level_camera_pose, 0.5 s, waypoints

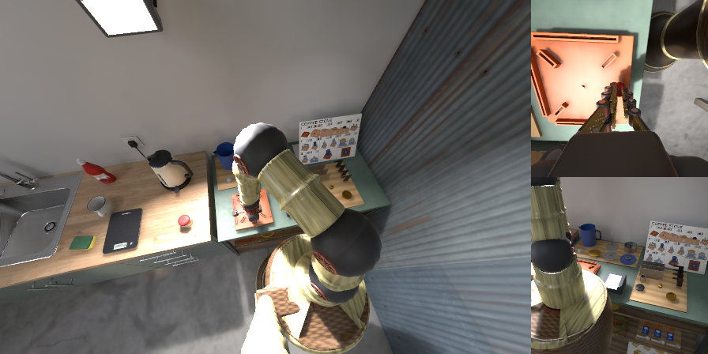R -62 970 288, 0 100 0, 29 0 -96, 9. Base. Camera 1895, 0 87 50, 100 0 0
R484742322500600500529500404009 B500500500

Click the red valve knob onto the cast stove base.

R484745322500600500529500404008
